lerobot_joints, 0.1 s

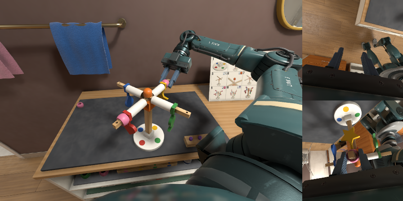R joints 105 78 -100 88 -34 99 90, 381 -338 1082, -24 76 -61, -95 -30 0, 31. L joints 140 60 -114 106 -63 99 13, 403 291 1158, 8 -4 -100, -50 -87 0, 48. Torso joints 385. Base. Head -37 40. Camera 97 -51 1323, 62 -46 -64, -60 -80 0
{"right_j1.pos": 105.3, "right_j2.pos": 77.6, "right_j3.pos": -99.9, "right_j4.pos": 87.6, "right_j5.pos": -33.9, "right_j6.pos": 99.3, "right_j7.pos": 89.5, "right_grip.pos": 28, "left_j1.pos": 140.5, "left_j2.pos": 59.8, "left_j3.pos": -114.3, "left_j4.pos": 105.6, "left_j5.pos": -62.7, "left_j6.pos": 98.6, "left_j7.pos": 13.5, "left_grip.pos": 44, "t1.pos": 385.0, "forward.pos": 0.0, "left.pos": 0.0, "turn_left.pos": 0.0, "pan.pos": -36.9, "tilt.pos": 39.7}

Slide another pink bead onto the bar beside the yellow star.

{"right_j1.pos": 105.3, "right_j2.pos": 77.6, "right_j3.pos": -99.8, "right_j4.pos": 87.6, "right_j5.pos": -33.9, "right_j6.pos": 99.3, "right_j7.pos": 89.6, "right_grip.pos": 44, "left_j1.pos": 140.5, "left_j2.pos": 59.8, "left_j3.pos": -114.3, "left_j4.pos": 105.6, "left_j5.pos": -62.7, "left_j6.pos": 98.6, "left_j7.pos": 13.5, "left_grip.pos": 44, "t1.pos": 385.0, "forward.pos": 0.0, "left.pos": 0.0, "turn_left.pos": 0.0, "pan.pos": -37.0, "tilt.pos": 39.7}
